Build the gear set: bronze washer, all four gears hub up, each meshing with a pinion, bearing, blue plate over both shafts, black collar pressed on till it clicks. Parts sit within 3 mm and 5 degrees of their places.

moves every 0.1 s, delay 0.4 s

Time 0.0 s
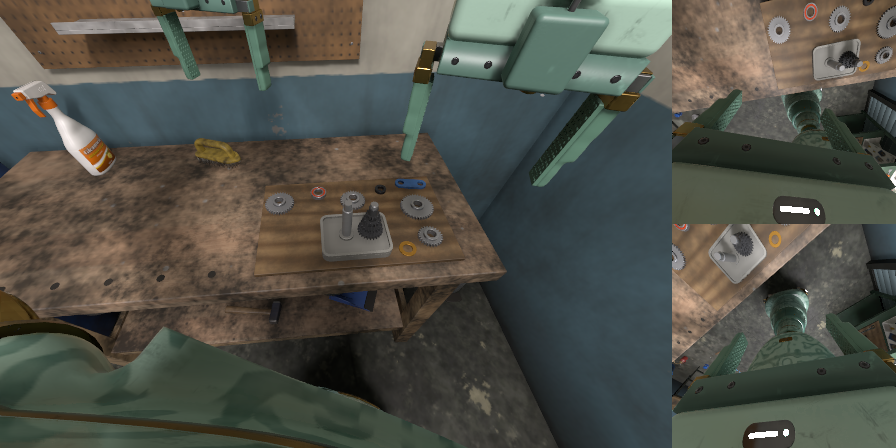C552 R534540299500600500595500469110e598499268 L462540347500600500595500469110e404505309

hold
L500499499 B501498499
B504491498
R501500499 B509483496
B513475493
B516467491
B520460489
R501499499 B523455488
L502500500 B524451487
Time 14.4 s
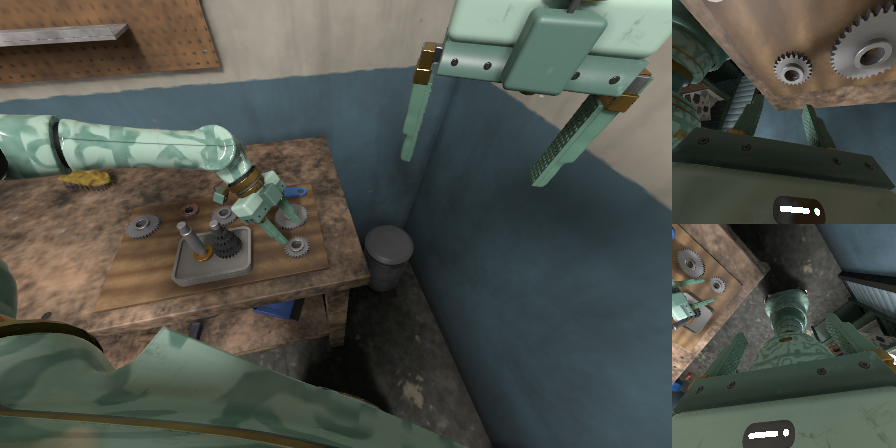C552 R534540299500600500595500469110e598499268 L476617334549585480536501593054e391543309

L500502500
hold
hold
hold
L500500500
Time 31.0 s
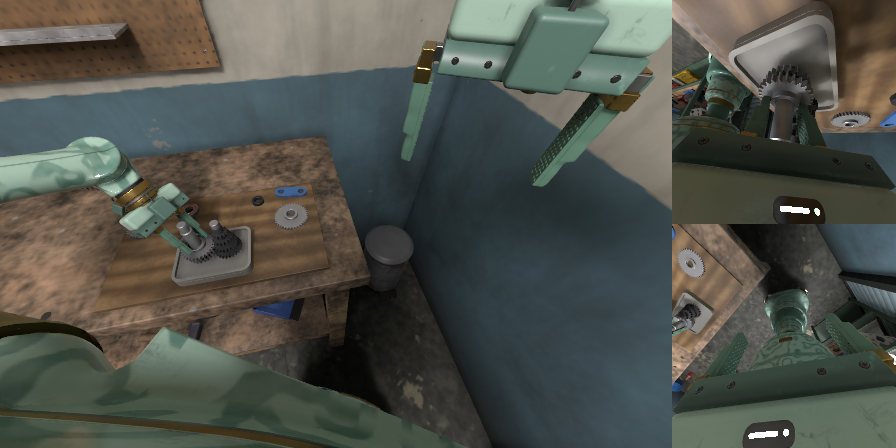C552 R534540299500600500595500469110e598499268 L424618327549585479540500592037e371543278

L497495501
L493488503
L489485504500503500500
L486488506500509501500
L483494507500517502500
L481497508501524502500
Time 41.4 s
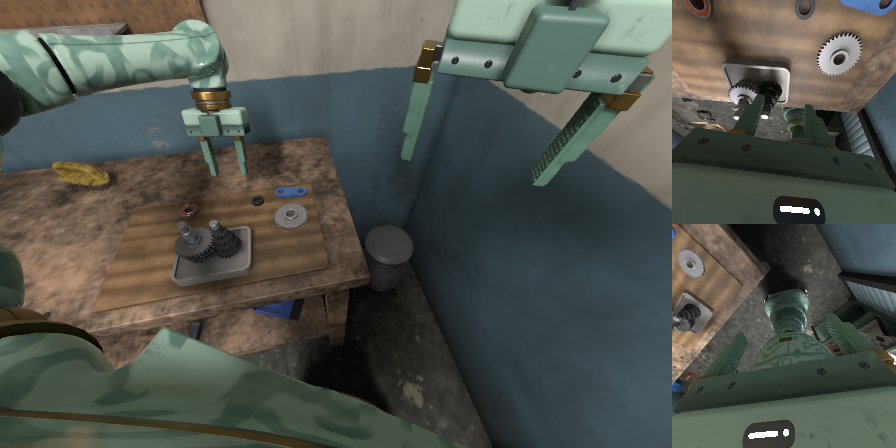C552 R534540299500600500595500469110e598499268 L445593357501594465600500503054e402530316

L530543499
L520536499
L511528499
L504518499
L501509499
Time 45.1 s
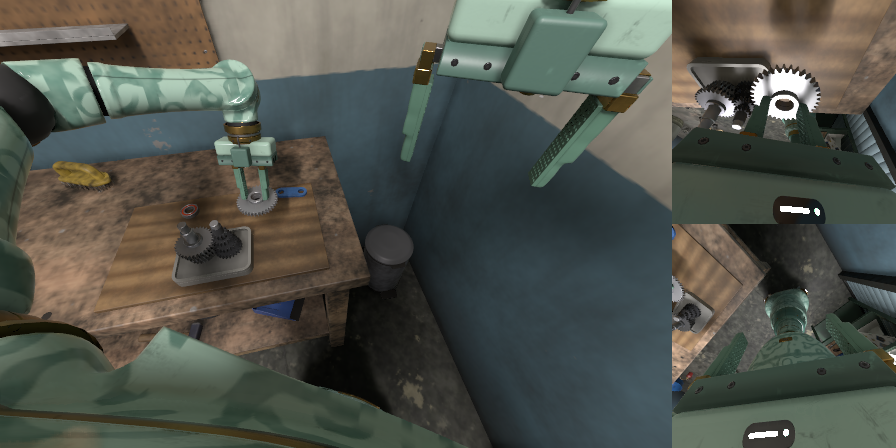C552 R534541299500600499595500469110e598500268 L455604350499594467600500497038e406535319

L459486471
L463496474
L475507482
L487514490
L495512496
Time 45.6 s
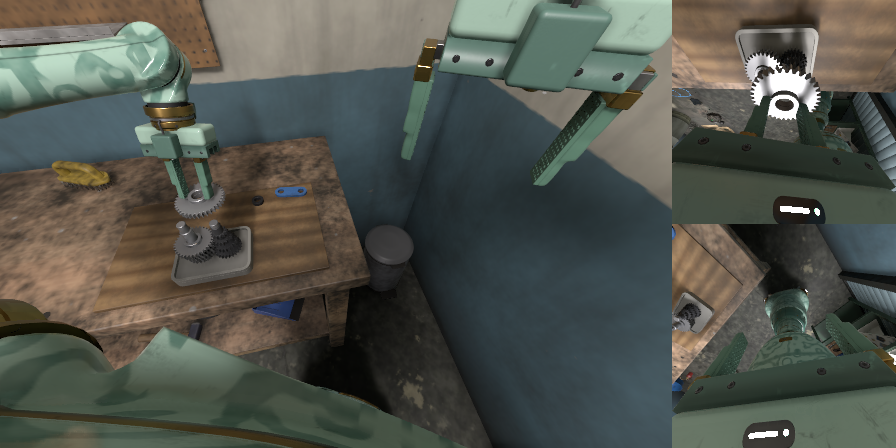C552 R534540299500600500595500469110e598499268 L431587333499594466600500496038e385530301

L499506499
L500502500
L500501499
hold
hold
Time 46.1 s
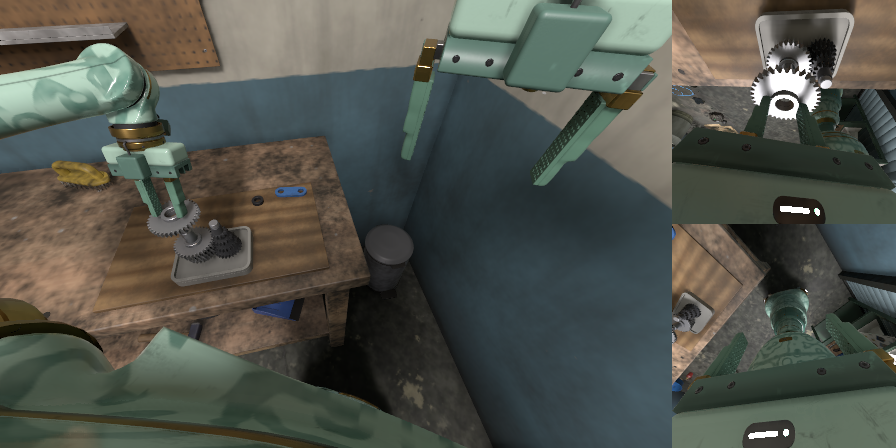C552 R534540299500600500595500469110e598499268 L422592326498594466600500495038e377536290

hold
L501502499
L501507499
L500511499
L500514499
L500516499
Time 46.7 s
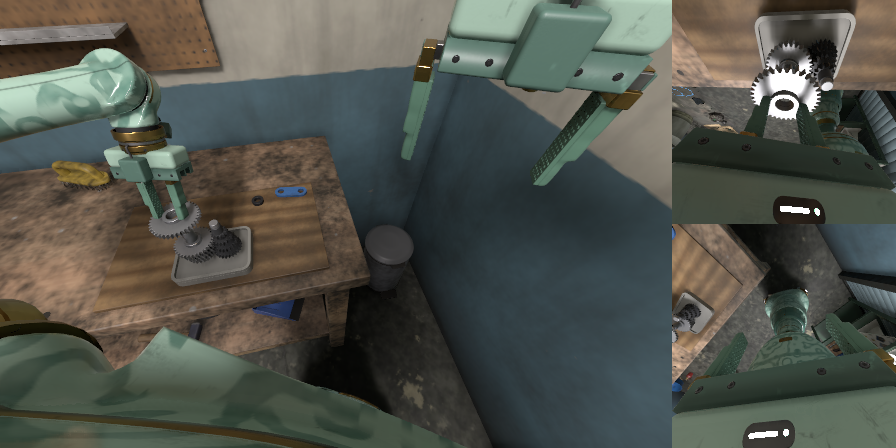C552 R534540299500600500595500469110e598499268 L422593326498594466600500495038e377536290

L500518500
L500518500
L500516499
L500510499
L500505500
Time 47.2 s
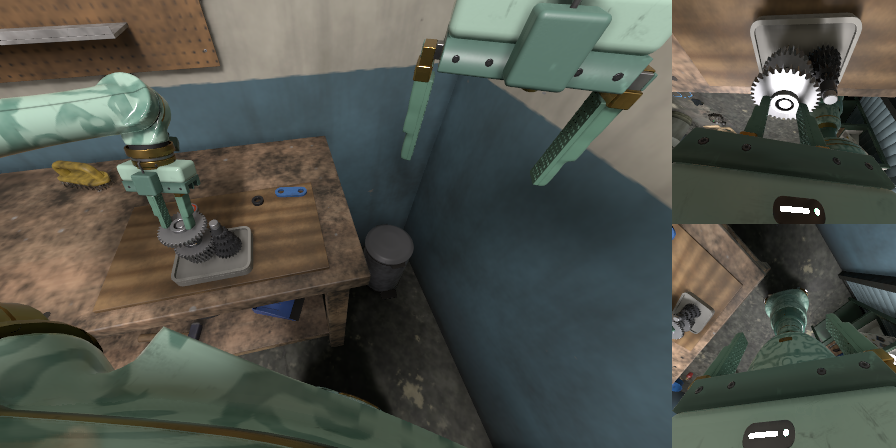C552 R534540299500600500595500469110e598499268 L422602326498594466600500495038e377537291

hold
L500499499
L500499499
hold
hold
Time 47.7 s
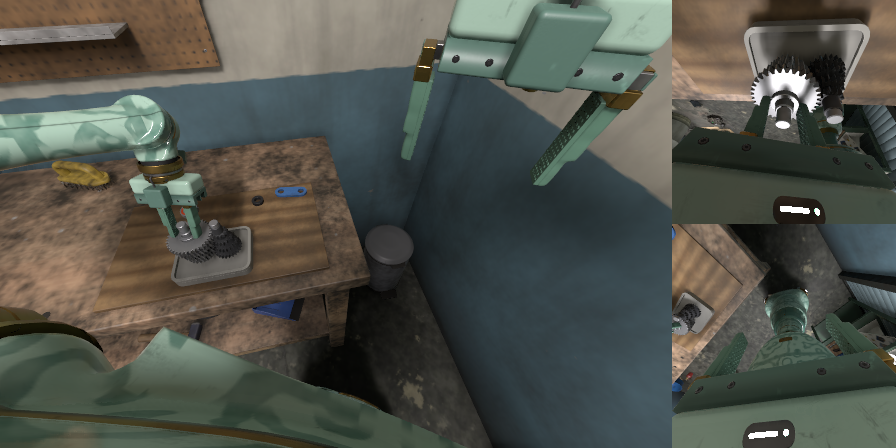C552 R534540299500600500595500469110e598499268 L422609326499594466600500495038e378538292

hold
L500499500500501500510
hold
L500499499
hold
L500495503
L501487508
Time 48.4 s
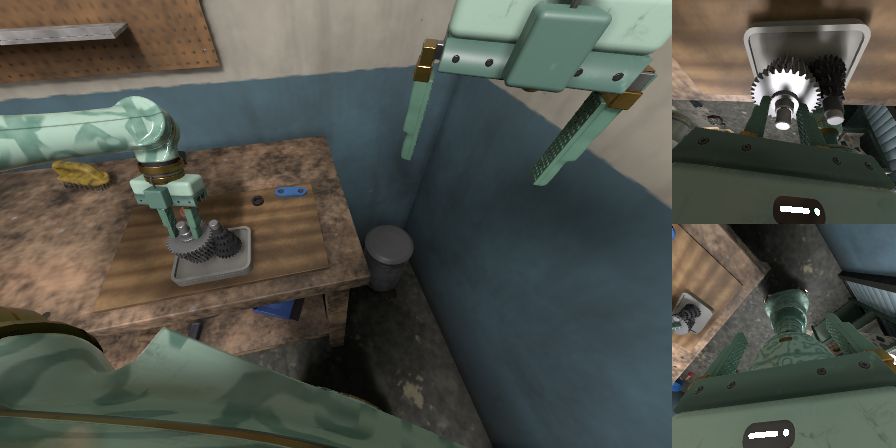C552 R534540299500600500595500469110e598499268 L422609326498594466600500495045e378538292

L498483516
L492484525500499500500
L484492533
L477502538
L473512539500500500515
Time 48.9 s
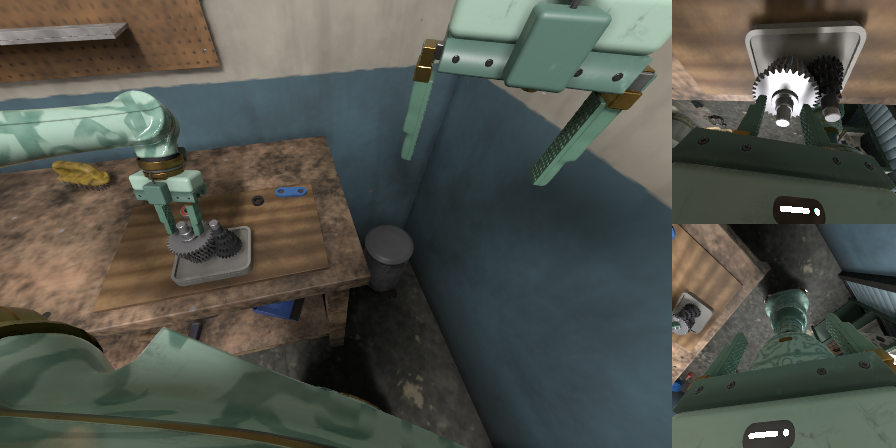C552 R534540299500600500595500469110e598499268 L422606328498594466600500495048e378538293

L472518538e518501521
L472523535501499501500
L472526534
L474531529
L479533524
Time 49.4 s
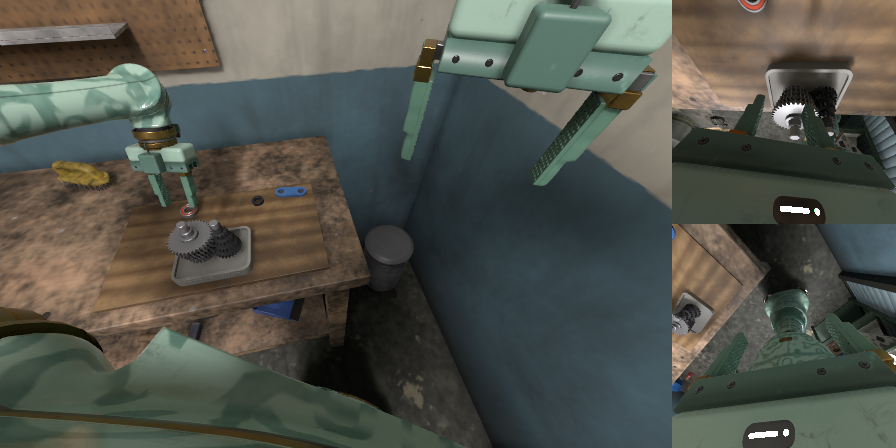C552 R534540299500600500595500469110e598499268 L414604344499594465600499496052e384536301

L485530517
L492524509501500501500
L497516503
L499509500
L499504500
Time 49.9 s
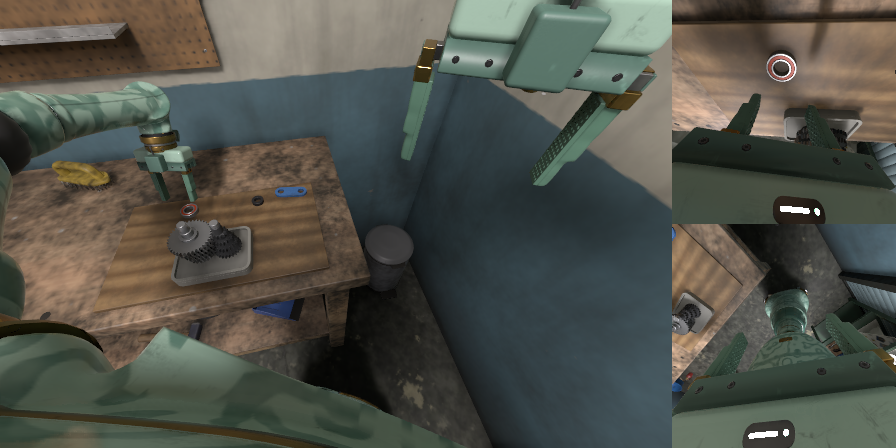C552 R534540299500600500595500469110e598499268 L400617361499594465600499497063e398544314

L499503500
hold
hold
hold
L500505499
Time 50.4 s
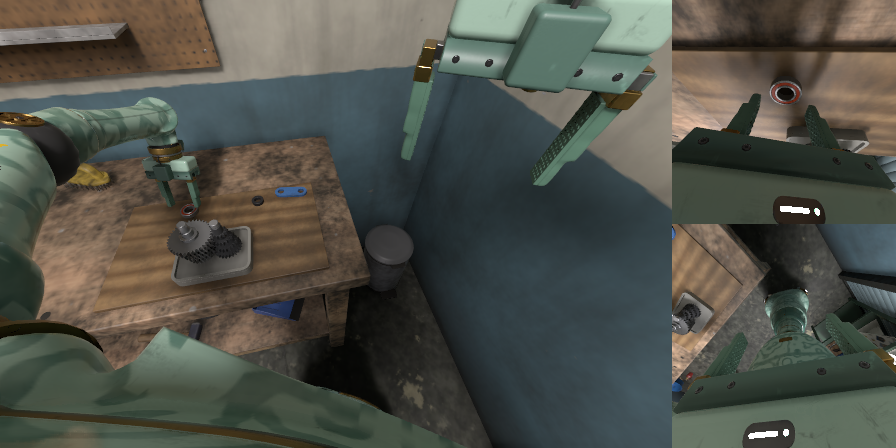C552 R534540299500600500595500469110e598499268 L397627365499594465600500497063e403549317

L500511499
L500512499
L501509500
L500505500
L500502499
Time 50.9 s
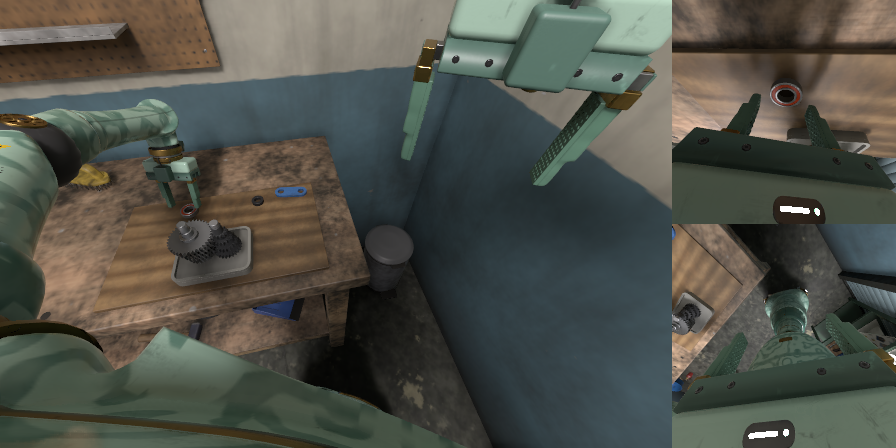C552 R534540299500600500595500469110e598499268 L396628365499594466600500497063e403550317

L500501499
hold
L500500500
L500500500500499500468
hold
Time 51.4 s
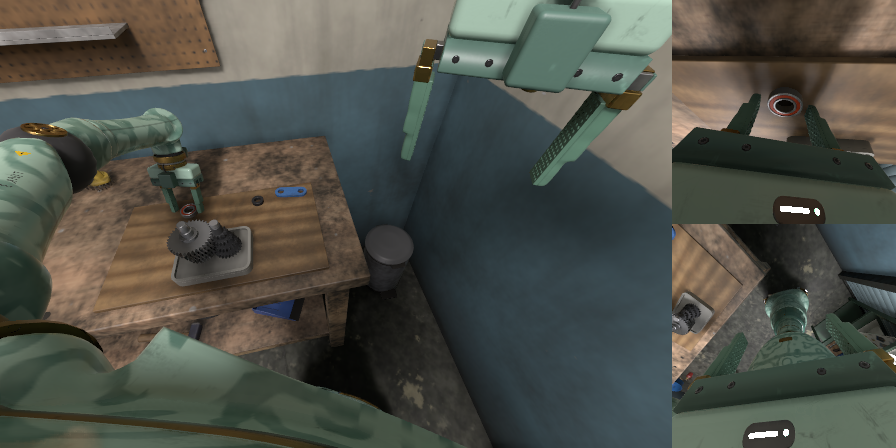C552 R534540299500600500595500469110e598499268 L397633365499594466600500497063e405553317

hold
hold
hold
hold
hold
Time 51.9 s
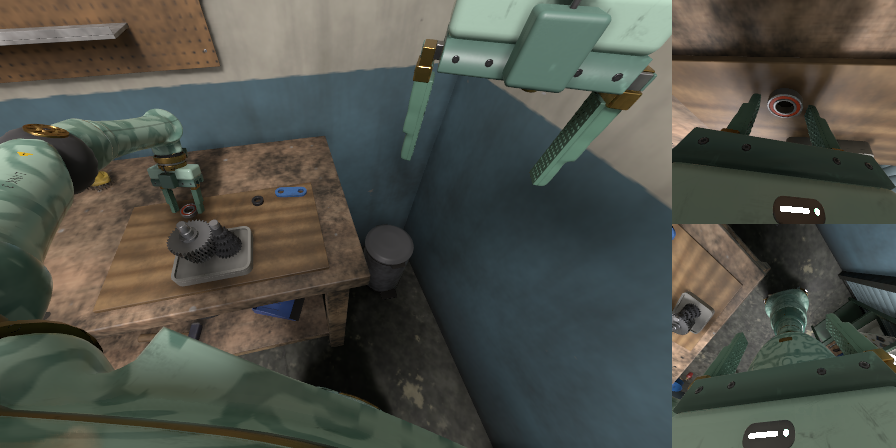C552 R534540299500600500595500469110e598499268 L396633365499594466600500498063e406554318

hold
L500497499
L501488499
L502476497500501500500
L506463489e474471486
L511455482500502499500e469466481
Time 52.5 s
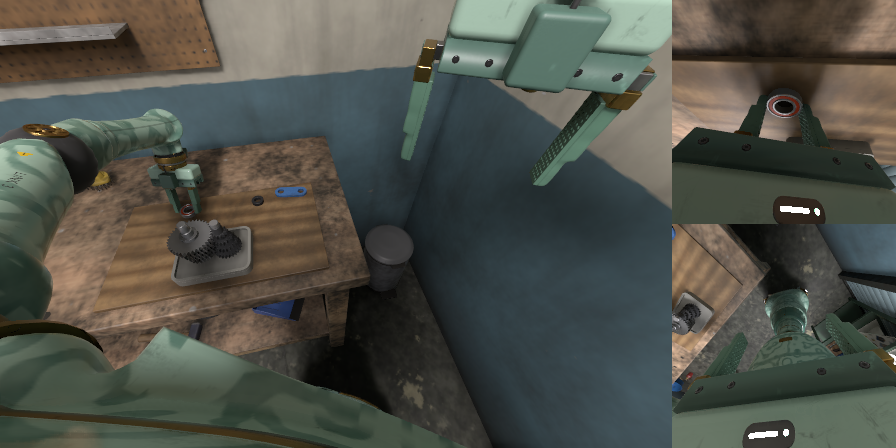C552 R534540299500600500595500469110e598499268 L397633365499594466600500498045e406554318

L515455474500502499500
L519457469499502500500
L521460466
L523463464498502500500
L524467462
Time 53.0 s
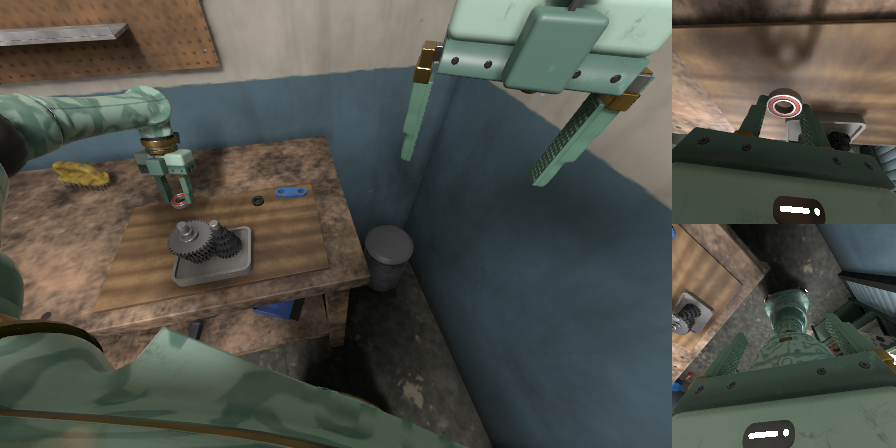C552 R534540299500600500595500469110e598499268 L399619361498594467600501496045e395542312

L525471461499502499500
L525477460499502499500
L524484462
L518496472498501500500
L512506484
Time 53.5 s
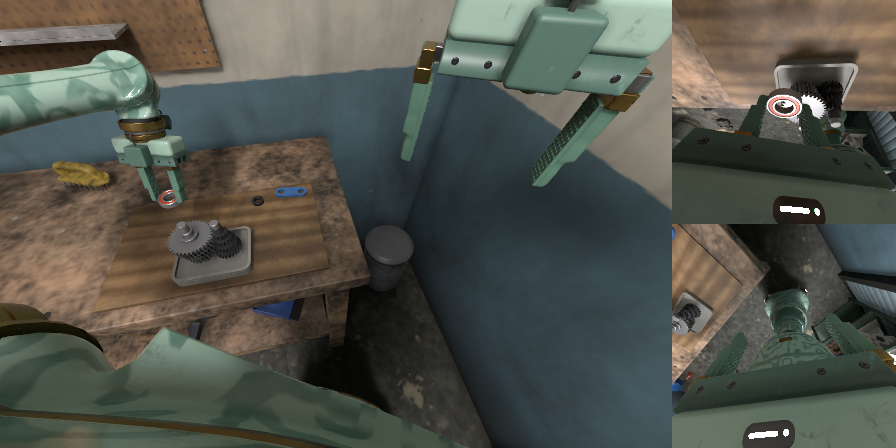C552 R534540299500600499595500469110e598499268 L412597341497594467600501492045e382535297

L505509493
L502507497
hold
L500501499
L500500500
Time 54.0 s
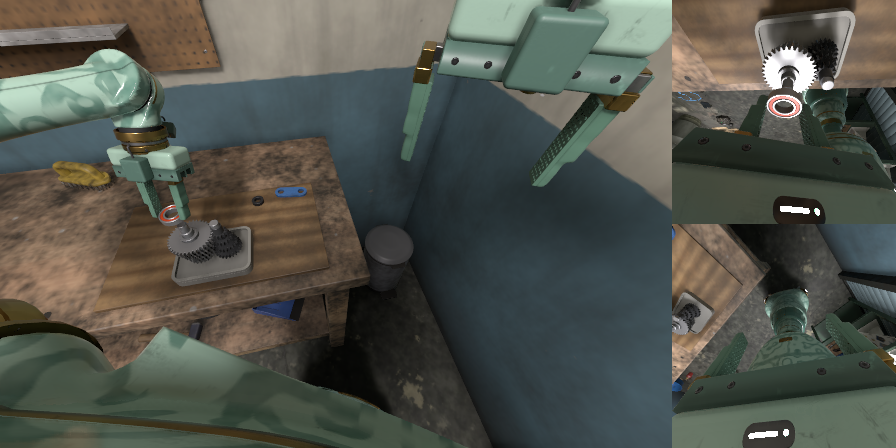C552 R534540299500600500595500469110e598499268 L422594327496594466599501490045e377536291

hold
hold
hold
L500504500
L500509501
L500513501
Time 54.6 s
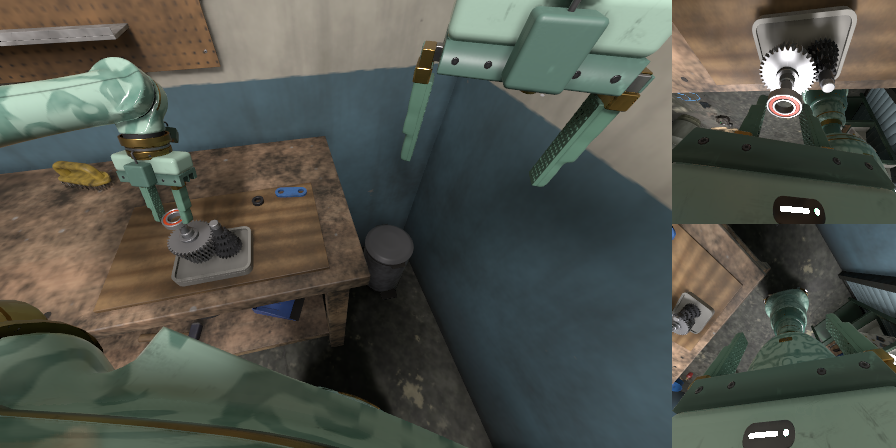C552 R534540299500600500595500469110e598499268 L422596326496594466599500490045e377536291

L500516500
L500517499
L500516499
L500511500
L500506500
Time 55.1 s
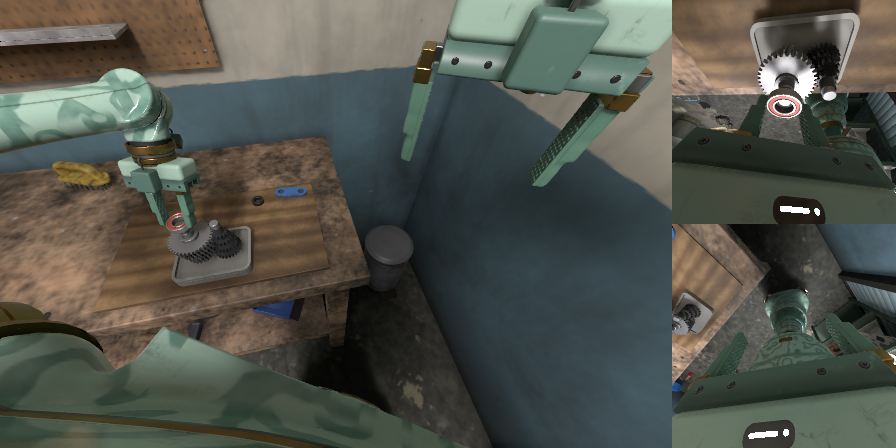C552 R534540299500600500595500469110e598499268 L422600327496594466599500490045e378536292

L500503500
L500501499
L500500499
hold
hold
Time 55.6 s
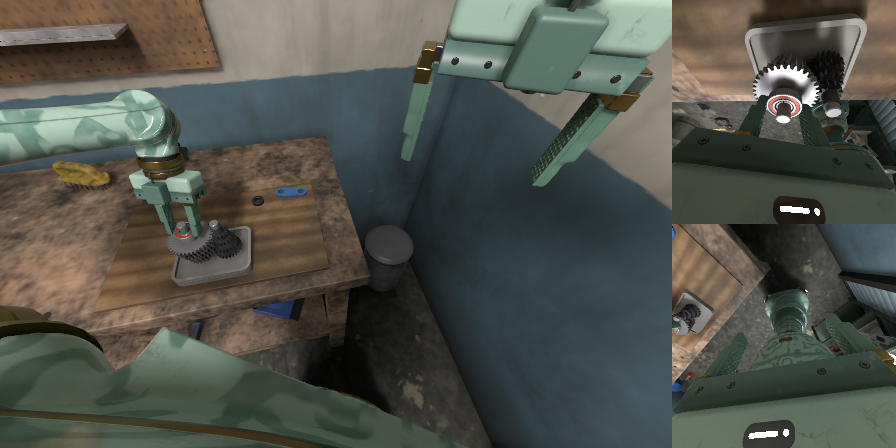C552 R534540299500600500595500469110e598499268 L422607327496594466599500490045e378538293

L500500500500500500512
hold
hold
hold
L501494503
L502486509
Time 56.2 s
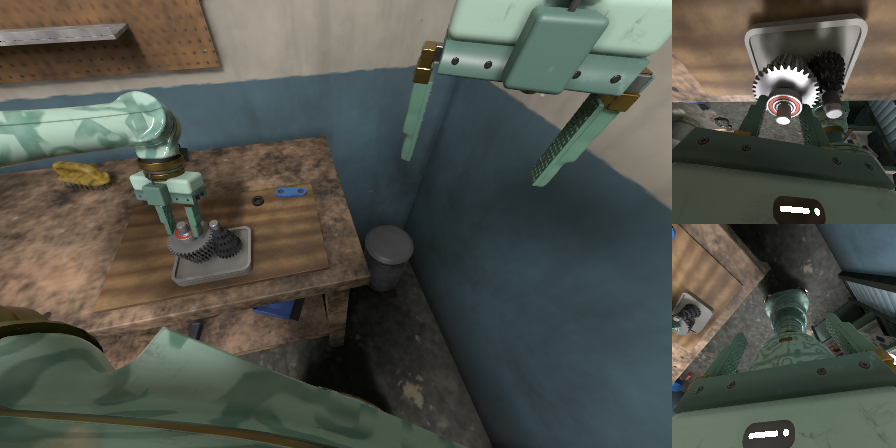C552 R534540299500600500595500469110e598499268 L422607327496594466599500490057e378538293

L506482517500504500500
L512485526500512500500
L520492533500520500500e528487534
L526499537500526500500e537488539
L529504538500528500500e541495537
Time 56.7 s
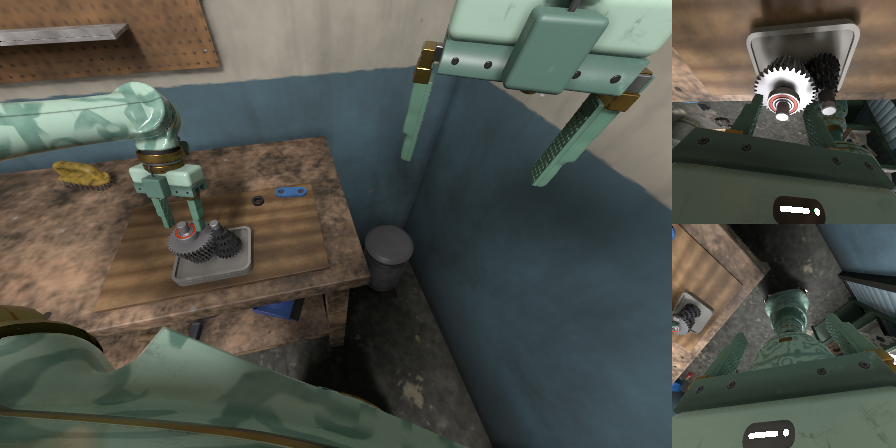C552 R534540299500600500595500469110e598499268 L422605329496594466599500490057e379537294

L530508538501529500500
L530512537501530500495
L530515537501530500500
L531516537501529500500
L531517536501529500500
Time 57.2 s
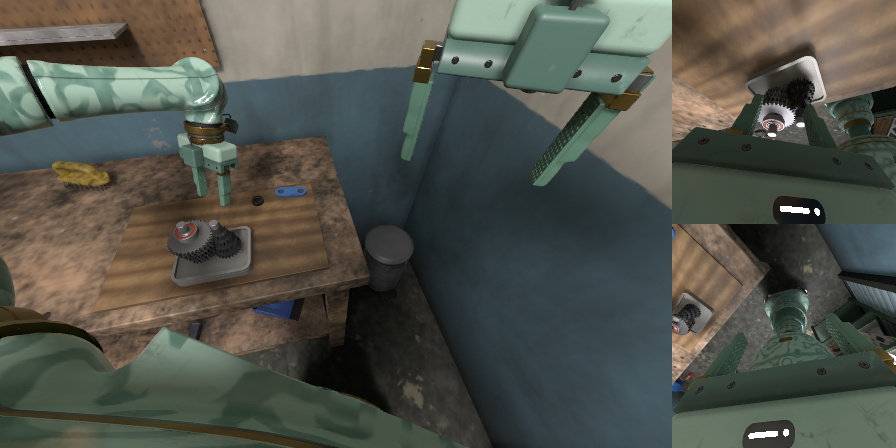C552 R534540299500600500595500469110e598500268 L434602348483594470586499450057e395533311

L530518536501530500500
L530520535501530500500
L529523533502529499500
L528527532502527499500
L522527525502520500500
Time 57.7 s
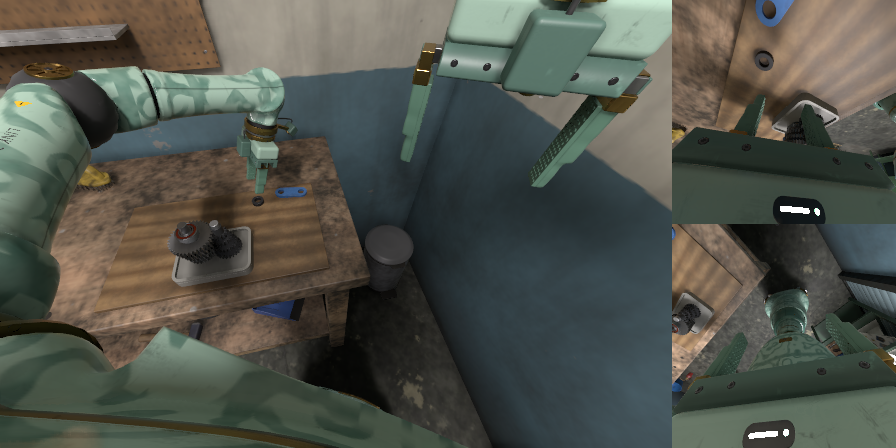C552 R534541299500600500595500469110e598500268 L451610369470594483548499412052e419539325

L514525515501510500500
L506519508
L501512503
L500506501
L500503500
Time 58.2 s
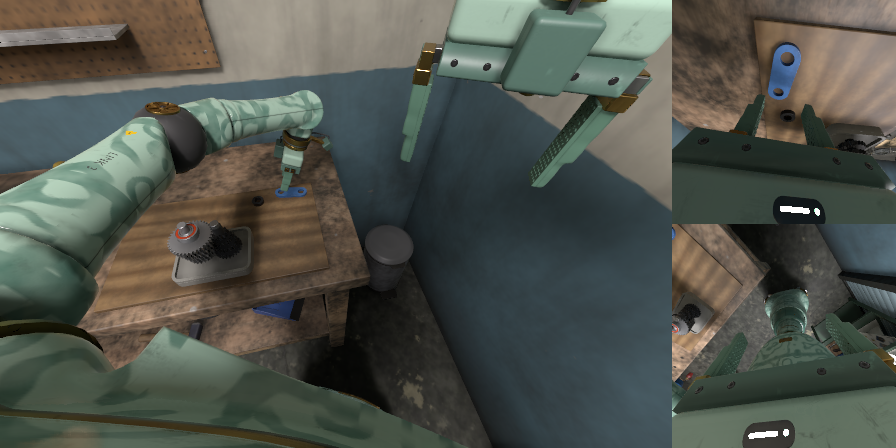C552 R534541299500600500595500469110e598500268 L464623384466594497505499400052e442552328

L500501500
hold
hold
L499507500
L499514500
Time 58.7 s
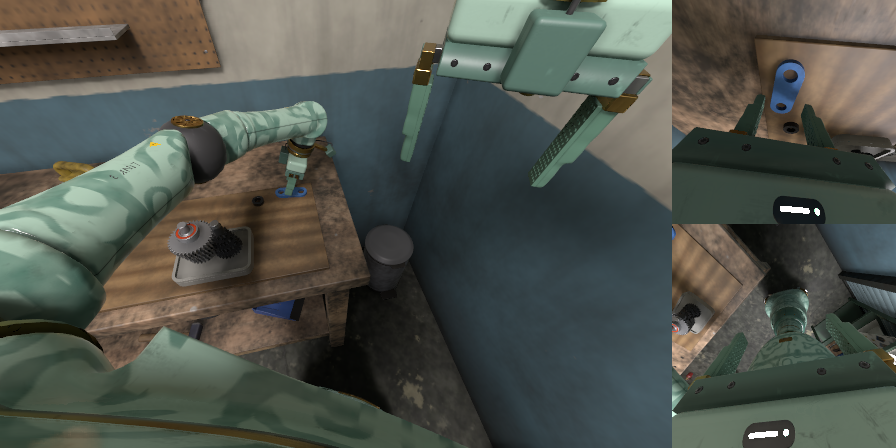C552 R534541299500600500595500469110e598500268 L466628386466594498504499400052e449556327

L500513500
L500508500
L500504500
hold
L500500499
L500500499501500500468
